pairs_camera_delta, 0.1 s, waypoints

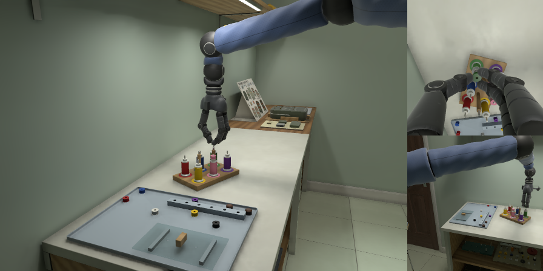R 37 14 1184, 0 96 27, 81 16 -57, 8, tips 0 -16 176, 15 15 178, -15 15 178. Base. Camera 450, -1 -97 -26

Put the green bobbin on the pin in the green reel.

position x=+1 y=-1 z=+0 rotation rx=-0.3 ry=+0.1 rz=-0.1 grip=-8 thumb thumb_x=+0 thumb_y=+5 thumb_z=-2 index index_x=+0 index_y=-3 index_z=-1 middle middle_x=+0 middle_y=-5 middle_z=-1 | base forward=+0 left=+1 turn_left=+0.0
